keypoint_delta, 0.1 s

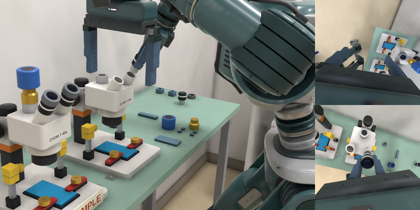R -37 267 1058, -44 86 24, 4 -25 97, 31. L -56 189 668, -1 100 1, -87 -1 48, 110. Base. Camera 541, 2 35 94, 100 -4 0

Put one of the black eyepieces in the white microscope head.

R494511504501493530499509469 L500500500
